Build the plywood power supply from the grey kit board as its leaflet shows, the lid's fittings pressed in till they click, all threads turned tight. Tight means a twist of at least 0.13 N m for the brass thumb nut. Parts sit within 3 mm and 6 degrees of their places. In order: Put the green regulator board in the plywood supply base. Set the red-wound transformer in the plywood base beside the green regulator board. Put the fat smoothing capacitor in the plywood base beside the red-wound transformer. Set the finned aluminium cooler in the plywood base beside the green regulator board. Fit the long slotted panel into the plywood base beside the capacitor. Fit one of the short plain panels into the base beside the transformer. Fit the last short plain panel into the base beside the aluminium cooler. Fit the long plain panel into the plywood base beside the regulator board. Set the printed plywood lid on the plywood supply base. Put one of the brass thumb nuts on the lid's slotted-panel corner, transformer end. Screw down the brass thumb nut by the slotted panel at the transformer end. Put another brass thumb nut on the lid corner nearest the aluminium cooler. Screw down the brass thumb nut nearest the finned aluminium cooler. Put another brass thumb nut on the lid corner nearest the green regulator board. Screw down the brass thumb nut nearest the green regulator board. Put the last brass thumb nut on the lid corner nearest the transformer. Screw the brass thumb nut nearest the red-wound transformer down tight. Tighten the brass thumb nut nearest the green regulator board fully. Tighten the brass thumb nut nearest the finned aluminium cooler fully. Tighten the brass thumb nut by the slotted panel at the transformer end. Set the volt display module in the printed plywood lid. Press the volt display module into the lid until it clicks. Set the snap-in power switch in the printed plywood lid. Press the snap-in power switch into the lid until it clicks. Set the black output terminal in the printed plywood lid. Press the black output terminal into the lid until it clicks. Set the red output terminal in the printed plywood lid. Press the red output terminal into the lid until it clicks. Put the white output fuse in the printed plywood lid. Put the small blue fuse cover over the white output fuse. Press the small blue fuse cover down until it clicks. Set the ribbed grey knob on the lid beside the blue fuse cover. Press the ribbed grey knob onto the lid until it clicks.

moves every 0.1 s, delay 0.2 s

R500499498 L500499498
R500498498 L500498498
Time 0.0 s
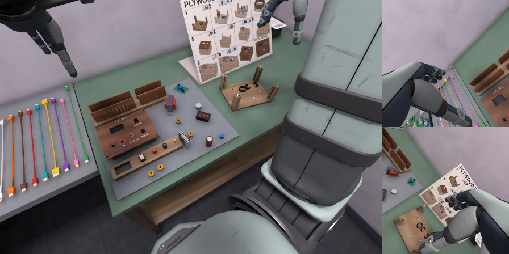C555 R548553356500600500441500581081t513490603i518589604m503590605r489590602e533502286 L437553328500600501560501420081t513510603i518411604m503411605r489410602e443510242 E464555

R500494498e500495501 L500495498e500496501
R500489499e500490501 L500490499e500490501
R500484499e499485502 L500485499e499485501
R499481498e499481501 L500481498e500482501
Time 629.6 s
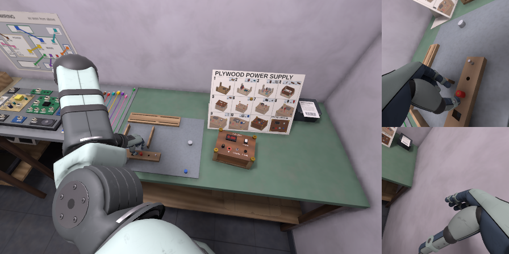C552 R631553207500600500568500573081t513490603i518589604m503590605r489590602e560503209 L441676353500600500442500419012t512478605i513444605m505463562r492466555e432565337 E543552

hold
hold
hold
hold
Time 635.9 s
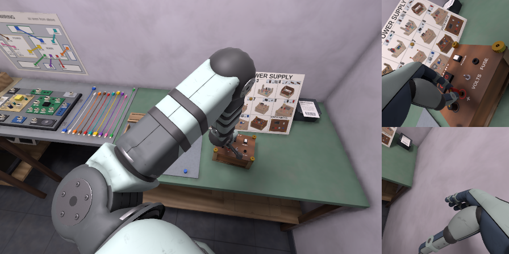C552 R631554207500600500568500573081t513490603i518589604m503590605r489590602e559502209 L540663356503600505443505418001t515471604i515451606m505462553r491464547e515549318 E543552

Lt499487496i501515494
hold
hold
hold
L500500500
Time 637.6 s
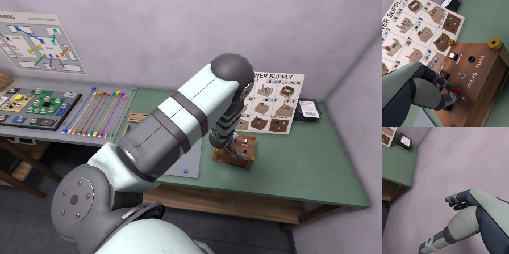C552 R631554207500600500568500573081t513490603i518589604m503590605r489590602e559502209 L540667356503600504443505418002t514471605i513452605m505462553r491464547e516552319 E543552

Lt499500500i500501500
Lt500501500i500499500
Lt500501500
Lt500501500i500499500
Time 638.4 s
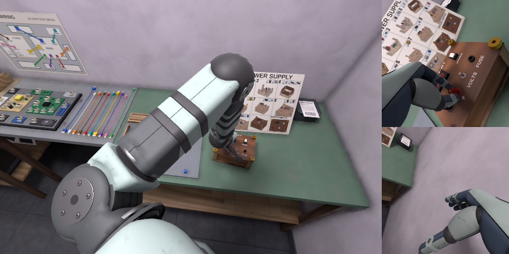C552 R631554207500600500568500573081t513490603i518589604m503590605r489590602e559502209 L540667356503600504443505418005t514474605i513449606m505462553r491464547e516552319 E543552

Li500498500m500501507r500500505
Lr500501505
Lt499499500m500499503
L499498500m500500502r501501503
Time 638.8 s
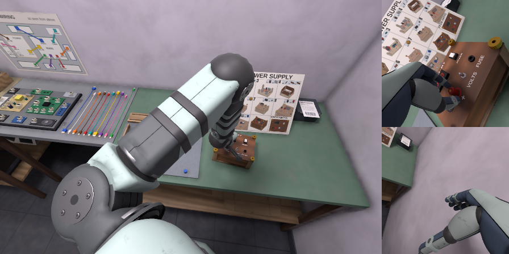C552 R631554207500600500568500573081t513490603i518589604m503590605r489590602e559502209 L540667356503600504443505418011t513477605i512444606m505463558r491465551e516552319 E543552

L499494500m500500502
L500490501
L502488502499500500500
L504491505498500501500m500500501
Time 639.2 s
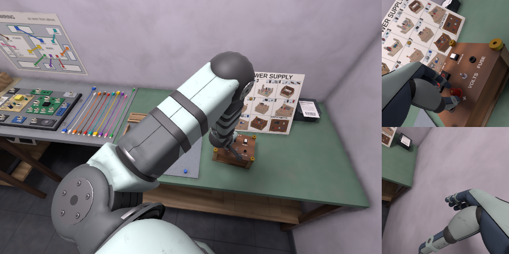C552 R631554207500600500568500573081t513490603i518589604m503590605r489590602e559502209 L540665356503600504443505418010t512477605i513444606m505463561r492466555e516552319 E543552

L506495509497500502500
L505499509
L502502505499500501500
L500503501
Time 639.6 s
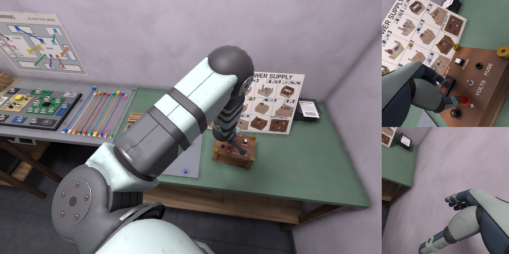C552 R631554207500600500568500573081t513490603i518589604m503590605r489590602e559502209 L542662359501600501442501418010t512477605i513444606m506463562r492466555e515549319 E543552

L499503499
L499504498
L498506498
L497509497
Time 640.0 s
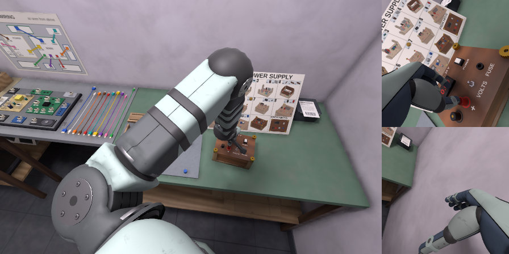C552 R631554207500600500568500573081t513490603i518589604m503590605r489590602e559502209 L543664360500600500442500418010t512477605i513444606m506463562r492466555e515550319 E543552

L496512497t500501500
L496514497t501502500
L496516497
L496516497t501504501
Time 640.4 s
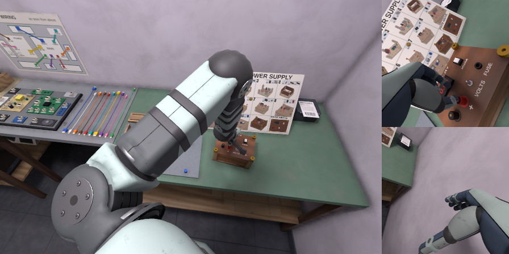C552 R631554207500600501568500573081t513490603i518589604m503590605r489590602e560503210 L543664360501600501442501418008t512474604i513444606m506463562r492466555e516551321 E543552

Lt502505502
Lt502507503
Lt502508503
Lt502509503
Lt502510503
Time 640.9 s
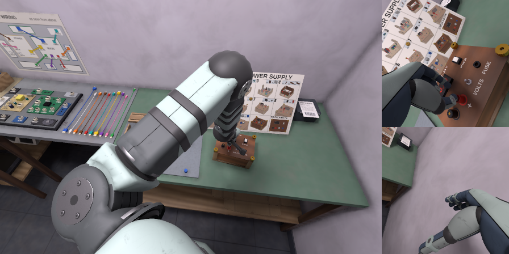C552 R631554208500600501568500573081t513490603i518589604m503590605r489590602e560503211 L543665360501600501442501418006t512473602i513444606m506463562r492466555e516552321 E543552

L498513499
L499508500t502511504
L499501501t502511504
L495493501t502510503
L487486499500501500500
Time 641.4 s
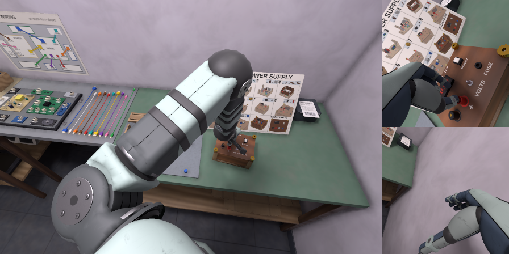C552 R631554208500600500568500573081t513490603i518589604m503590605r489590602e560503210 L543664360500600500442501418009t512476604i513444606m506463562r492466555e515551320 E543552

L472483498501502499500t500501500
L454489495500503500500t499495498e483487510
L441497495500504500500t499493498
L438500496500504500500
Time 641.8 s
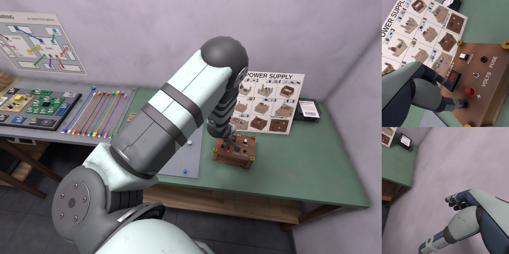C552 R630553207500600500568500573081t513490603i518589604m503590605r489590602e559502209 L534659359500600500441500419017t514483607i513444606m506463562r492466555e511545320 E543552

L434502496500504500500
L433501496500504499500
L433501495500505499500
L433500494500505500500
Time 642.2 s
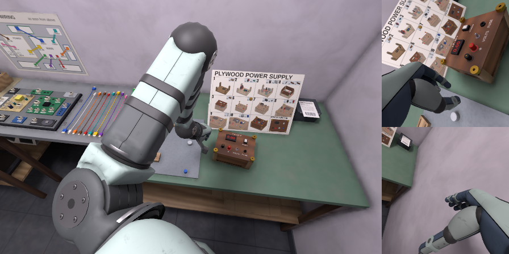C552 R631554207500600500568500573081t513490603i518589604m503590605r489590602e559502209 L509660357500600500437500423011t513477605i513444606m506463562r492466555e499544329 E543552

L435500494500505500500
L437500495500504500500
L440501496500504500500
L443501496500504500500
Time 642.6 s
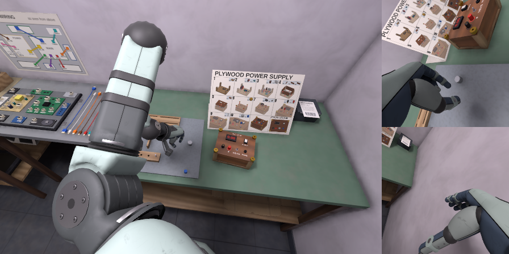C552 R631554207500600500568500573081t513490603i518589604m503590605r489590602e560502209 L481660354500600500432500427011t513477605i513444606m506463562r492466555e475548339 E543552

L454500496500504500500
L472500496
L487500498
L496500499500500500500
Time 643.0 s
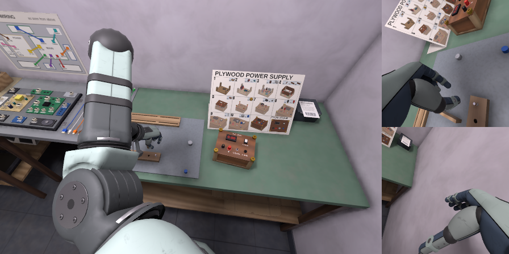C552 R631554207500600500568500573081t513490603i518589604m503590605r489590602e560503209 L460660352500600500428500430011t513477605i513444606m506463562r492466555e456552341 E543552

L500499499
hold
hold
hold
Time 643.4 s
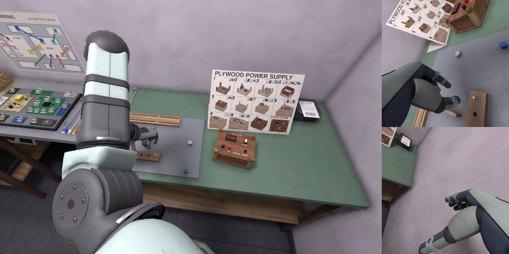C552 R631554207500600500568500573081t513490603i518589604m503590605r489590602e560503209 L458660352500600500428500431011t513477605i513444606m506463562r492466555e453553341 E543552

L500505499t499498500i500502500
L500512499t500497499i501504499
L500526499t500492498i501509498m500500499r500500499
L500537499t500499500i500501500m500500501r500501501
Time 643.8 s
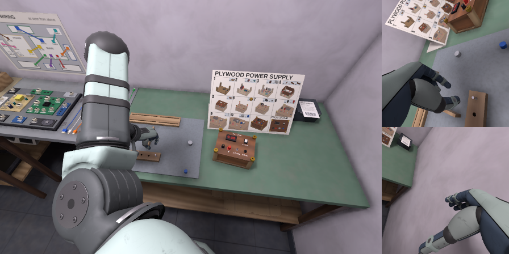C552 R631554207500600500568500573081t513490603i518589604m503590605r489590602e560503209 L458662352500600500428500431010t513476605i513445606m506463562r492466555e453553341 E543552

L500538498
L500532499m500500501
L500521499
L500512499
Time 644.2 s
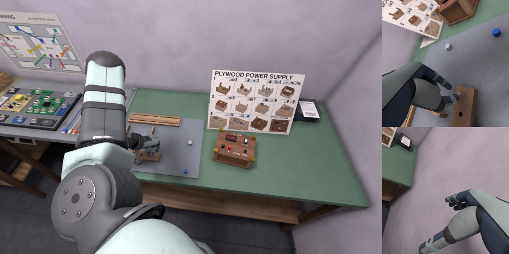C552 R631554207500600500568500573081t513490603i518589604m503590605r489590602e560503209 L458676352500600500428500431006t513474604i513448605m506463563r492467556e448565342 E543552

hold
L500501498
hold
L500499499
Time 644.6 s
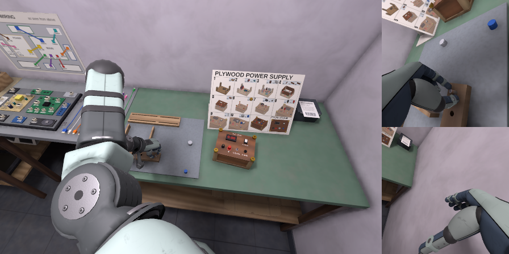C552 R631554207500600500568500573081t513490603i518589604m503590605r489590602e560503209 L458681352500600500428500431007t513475605i513447606m506463563r492467556e446570342 E543552

hold
hold
hold
L501499499
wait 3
Lt500496500i500504500
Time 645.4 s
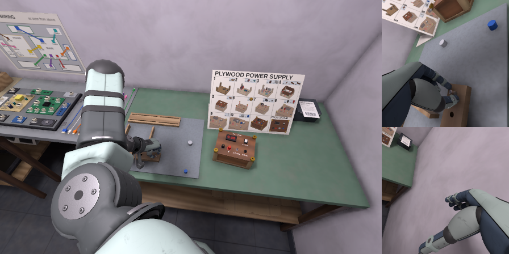C552 R631554207500600500568500573081t513490603i518589604m503590605r489590602e560503209 L458681352500600500428500431007t513475605i513447606m506463563r492467556e446570342 E543552

Lt500495500i500505500
Lt500495500i501506500
Lt500495500i501506500
Lt500495500i501506500
Lt500498500
Lt501495498i501506498m500500499r500499499
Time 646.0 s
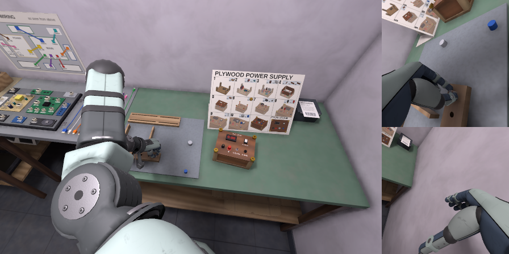C552 R631554207500600500568500573081t513490603i518589604m503590605r489590602e560503209 L458681352500600500428500431000t513470605i514452606m506463563r492467556e446570342 E543552

Lt501492497i501508497m500500497r500500497
L500499499i501507497
L500497499t500490497i501509497m500500497
L500491499m500500497r500500498
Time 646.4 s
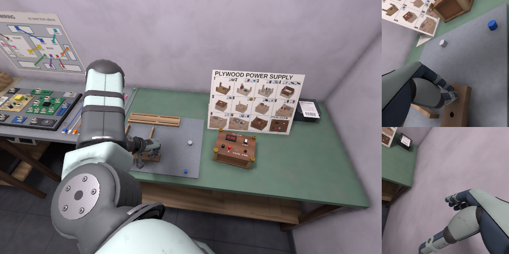C552 R631554207500600500568500573081t513490603i518589604m503590605r489590602e560503209 L458681352500600500428500431000t513469605i514455606m506463562r492466555e446570342 E543552

L500483499t501491497r500500498
L500470498
L500457498m500500497r500500498
L507452498
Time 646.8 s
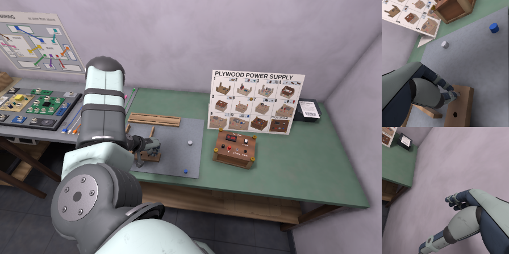C552 R631554207500600500568500573081t513490603i518589604m503590605r489590602e560503209 L458678352500600500428500431000t512468604i514454606m506463558r492467552e447567342 E543552

L518457499
L533471498m500499498r500499499
L549486498
L559497498
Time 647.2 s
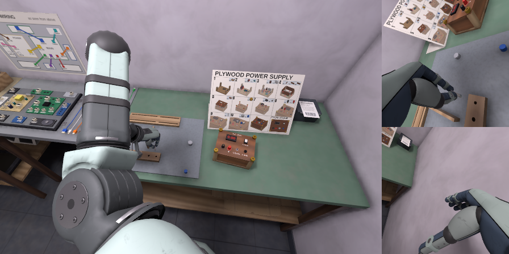C552 R631554207500600500568500573081t513490603i518589604m503590605r489590602e560503209 L462660352500600500428500431000t512468604i514454606m506463555r492467550e456551341 E543552

L562500498r499499499
L563500497
L560500497500499500500e560494479
L558500498
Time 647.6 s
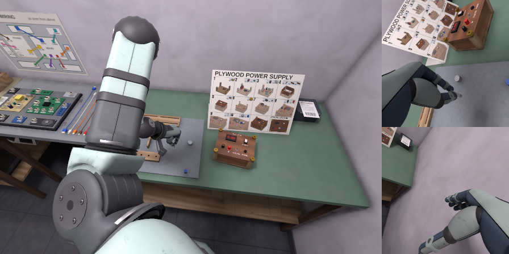C552 R631554207500600500568500573081t513490603i518589604m503590605r489590602e560503209 L485656352500600500428500430000t512468604i514454606m506462554r492465549e475545338 E543552

L560499498
L561499498
L563500498
L562500498
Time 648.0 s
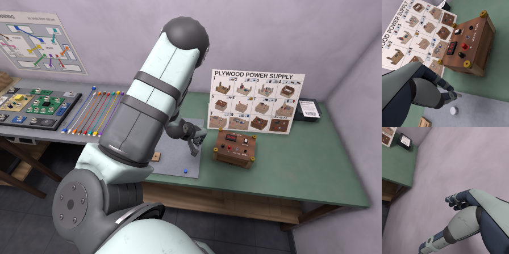C552 R631553207500600500568500573081t513490603i518589604m503590605r489590602e559502209 L510656352500600500428500430000t512468604i514454606m506462554r491465549e498542328 E543552

L562500499
L560500499
L557500499501499500500e517509486
L545499499e508508496
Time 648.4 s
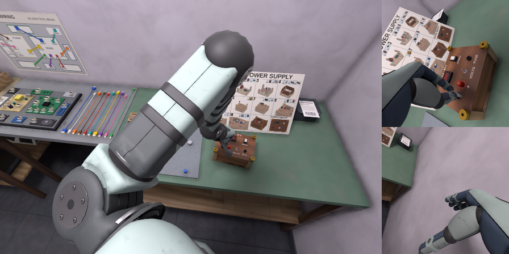C552 R631553207500600500568500573081t513490603i518589604m503590605r489590602e559502209 L537656352500600500428500430000t512468604i514454606m506462554r491465549e514542316 E543552

L526499500500499499500
L510500500t503492498
L502499500
hold
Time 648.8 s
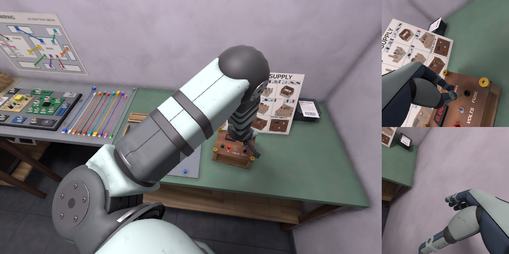C552 R631554207500600500568500573081t513490603i518589604m503590605r489590602e559502209 L556657352500600500429500429000t512468604i514454606m506462554r491465549e518545312 E543552

hold
hold
hold
L498500500
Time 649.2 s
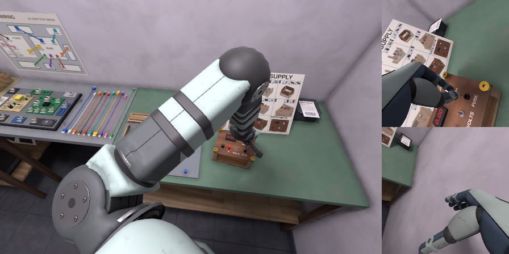C552 R631554207500600500568500573081t513490603i518589604m503590605r489590602e559502209 L558656352501600500429501429000t514469605i514455606m506462554r491465549e519546312 E543552

L497500501
L496500501t500491497
hold
hold
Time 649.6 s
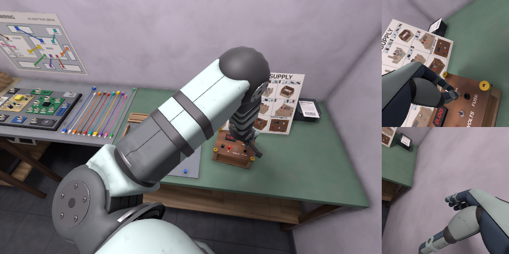C552 R631554207500600500568500573081t513490603i518589604m503590605r489590602e559502209 L557657352501600500429501429000t514469605i514455606m506462554r491465549e519546312 E543552

hold
L499501500501500499500
L500503500501500498500
L500507500502500496500
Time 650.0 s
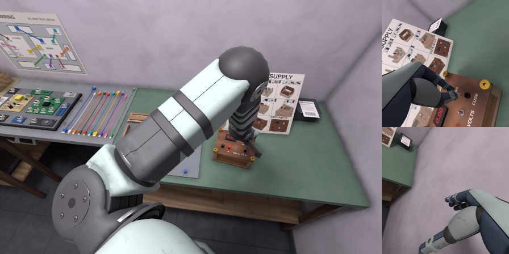C552 R631554207500600500568500573081t513490603i518589604m503590605r489590602e559502209 L557657352501600500429501429000t513468605i514454606m506462554r491465549e518546312 E543552

L500510500502501495500
L499510500502501496500
L499506500501500498500
hold
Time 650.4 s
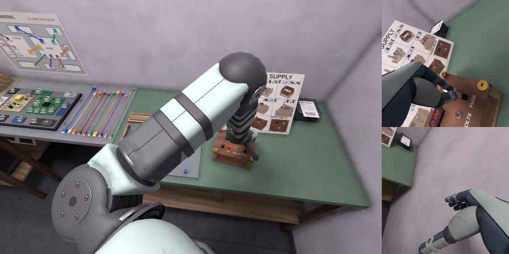C552 R631554207500600500568500573081t513490603i518589604m503590605r489590602e559502209 L558660353506600503429506430000t513468605i514454606m506462554r491465549e519549314 E543552

hold
hold
hold
hold
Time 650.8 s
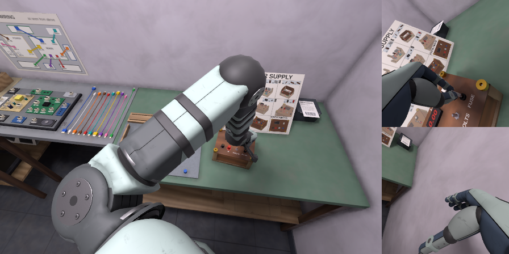C552 R631554207500600500568500573081t513490603i518589604m503590605r489590602e559502209 L558661353507600503429507430000t513468605i514454606m506462554r491465549e519550314 E543552

L498500500
L498501499500500499500
L498502499
L498504499
L498505500
L498506500
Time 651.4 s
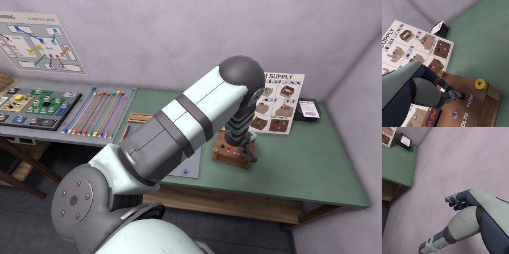C552 R631554207500600500568500573081t513490603i518589604m503590605r489590602e559502209 L558662352508600503429508430000t513468605i514454606m506462554r491465549e519551314 E543552

L499505500
L499505500
L499505499
L499505499
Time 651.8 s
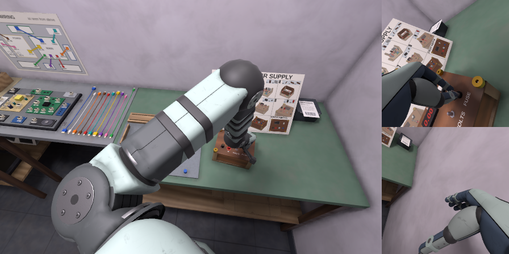C552 R631554207500600500568500573081t513490603i518589604m503590605r489590602e559502209 L557665352508600503429508430000t513468605i514454606m506462554r491465549e519553315 E543552

L499505500
L499505500
hold
L499501500
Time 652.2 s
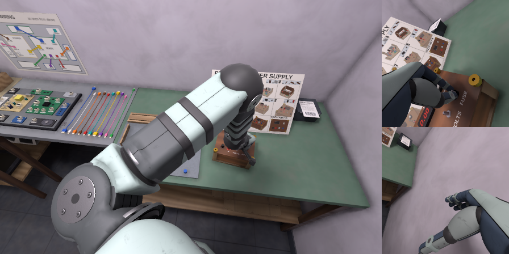C552 R631554207500600500568500573081t513490603i518589604m503590605r489590602e559502209 L557667352508600503429508430000t513468605i514454606m506462554r491465549e520555316 E543552

L499500500
hold
hold
hold
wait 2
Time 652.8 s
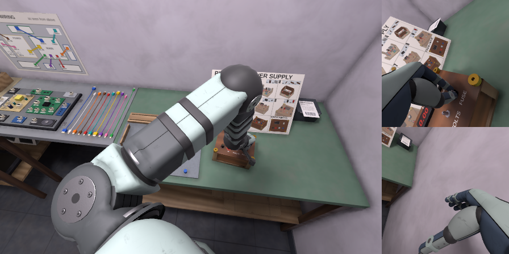C552 R631554207500600500568500573081t513490603i518589604m503590605r489590602e559502209 L558667352508600503429508430000t513468605i514454606m506462554r491465549e520556316 E543552

Lt500495499i501506499
Lt500499500i500501500
Lt500501500i500500499
Li500499500
Lt500501500i500499500
Li499497500
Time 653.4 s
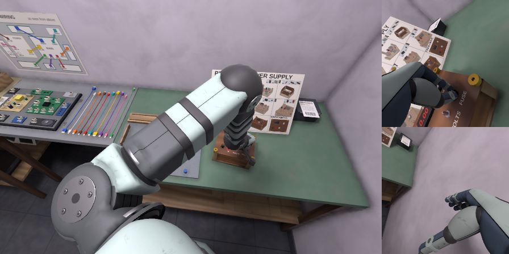C552 R631554207500600500568500573081t513490603i518589604m503590605r489590602e559502209 L558667352508600503429508430000t512469605i513454606m506462554r491465549e520556316 E543552

Lt500504499i499493499
Lt500508499i498486498m500501504r500501503
Lt500512499i499483496m500500505r500501504
L499499500t500508500i499489499m500501506r500501505
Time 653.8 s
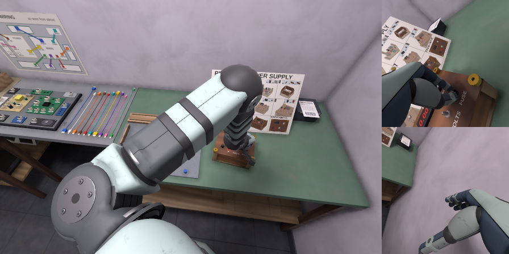C552 R631554207500600500568500573081t513490603i518589604m503590605r489590602e559502209 L558667352508600503429508430001t512471605i513453606m506462554r491465549e520556316 E543552

Lt500502500i500497501r501500504
Li500502502m500501503
Li500503501m500500502r500500502
hold
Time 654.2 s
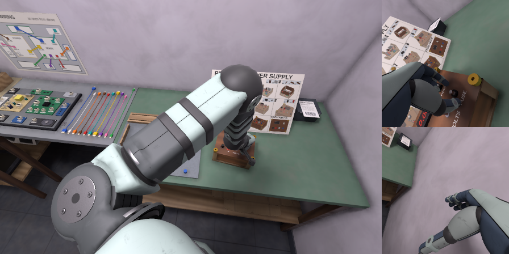C552 R631554207500600500568500573081t513490603i518589604m503590605r489590602e559502209 L557667352508600503429508430017t512481604i512439604m506463560r491466554e520556316 E543552

hold
L499497500
L498492499
L495485498500501500500
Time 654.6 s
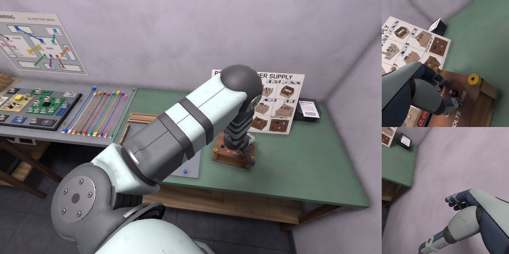C552 R631554207500600500568500573081t513490603i518589604m503590605r489590602e559502209 L557667352508600503429508430014t512480604i512441605m506463562r491466555e520556316 E543552

L485482496500506501500
L466484493500513501500
L450490489499519501500
L440495487499522502500
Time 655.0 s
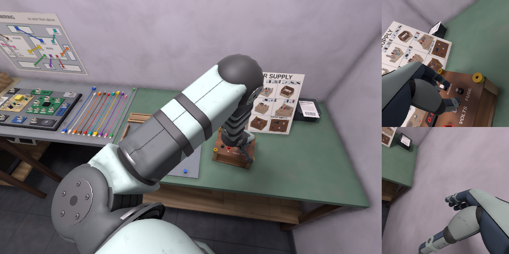C552 R631554207500600500568500573081t513490603i518589604m503590605r489590602e559502209 L554662351507600503425507434014t512480604i512442605m506463562r491466555e518551315 E543552

L438498486499523502500
L439500486499524502500
L437500485499525502500
L434499484500526502500
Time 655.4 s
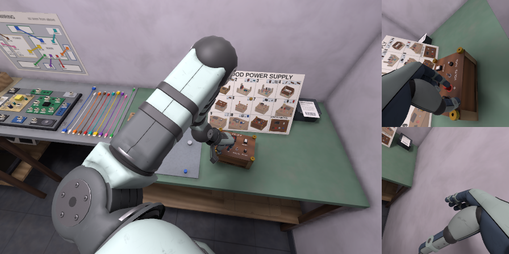C552 R631553207500600500568500573081t513490603i518589604m503590605r489590602e559502209 L530660345505600501408504460014t512480604i512442605m506463562r491466555e508547324 E543552

L435499484500525502500
L441499485500524501500
L454500488500519501500
L471500492501512501500
